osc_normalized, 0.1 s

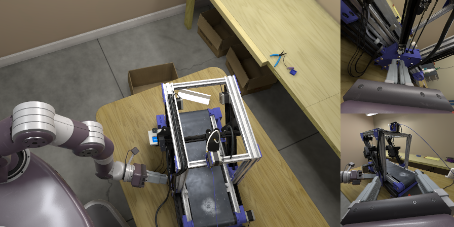R 262 -293 223, 96 27 -7, 28 -94 22, 94. L 424 -91 88, 66 -71 -25, -38 -60 71, 8. Camera 205 -322 1173, 35 35 -87, 75 -67 3

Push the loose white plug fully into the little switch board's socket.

[0.000, 0.000, 0.000, 0.000, 0.000, 0.000, -1.00, 0.007, 0.001, 0.004, 0.000, 0.000, 0.000, 0.89]
